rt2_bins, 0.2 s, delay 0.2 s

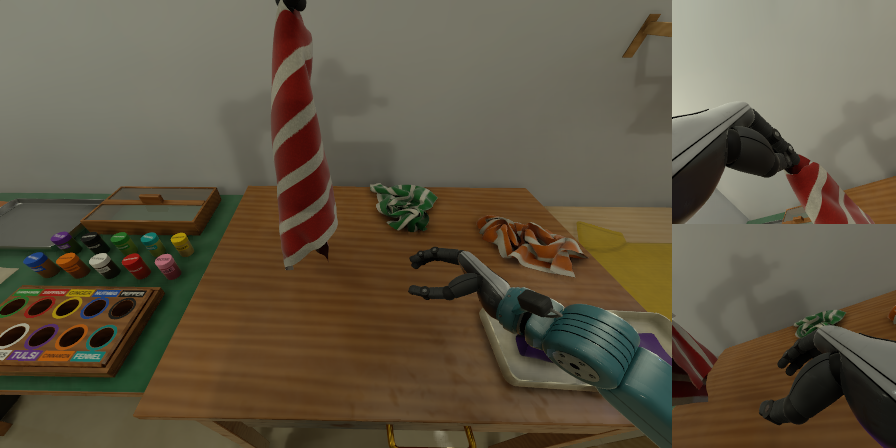R 447 -147 940, 24 87 -42, 96 -27 0, 49, tips 15 15 124, 21 79 126, 4 79 125. L 518 44 1312, 53 21 -82, -77 -30 -57, 0, tips 12 -47 123, 21 -43 123, 5 -53 126. Base. Head 0 42. Camera 176 0 1308, 74 0 -67, 0 -100 0

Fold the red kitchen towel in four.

0 132 139 128 130 128 123 124 128 128 128 128 128 128 128 128 128 131 128 125 128 128 128 255 128 128 128 128 128 128 128 128 128 128 128 128 128 128
